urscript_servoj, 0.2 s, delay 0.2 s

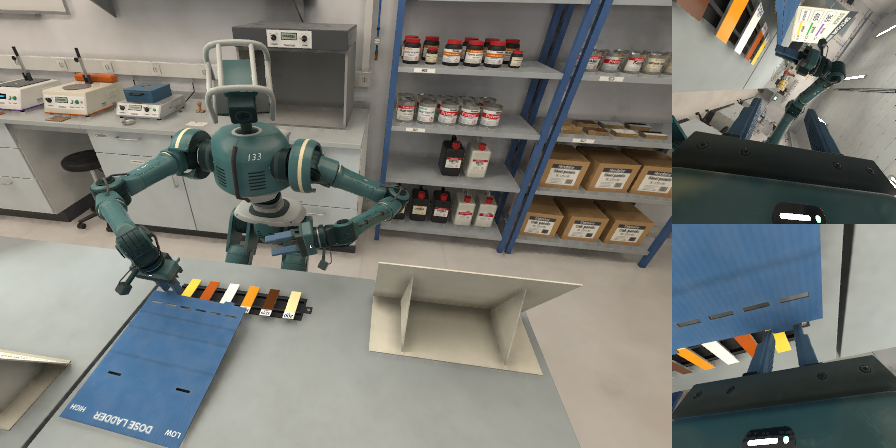R joints 88 15 -88 69 -80 100 56, 491 -59 63, -27 0 -96, -1 -100 0, 27. L joints -26 68 21 129 140 -45 -140, 357 198 157, 32 -93 -16, 38 -3 93, 61. Torso joints 352. Base. Camera 1051 521 751, -81 -16 -57, -21 98 2
servoj([1.5389, 0.2652, -1.5287, 1.2095, -1.3880, 1.7475, 0.9774]) # right
rq_move(192) # right
servoj([-0.4565, 1.1887, 0.3633, 2.2480, 2.4440, -0.7834, -2.4490]) # left
rq_move(114) # left
set_torso([0.352])
set_base([0.000, 0.000, 0.0000])

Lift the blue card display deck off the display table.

servoj([1.5892, 0.4120, -1.5192, 1.4959, -1.2000, 1.7828, 1.2114]) # right
rq_move(254) # right
servoj([-0.0078, 1.0697, -0.0625, 2.0547, 2.4589, -1.0179, -2.4944]) # left
rq_move(163) # left
set_base([0.000, 0.000, -0.0002])
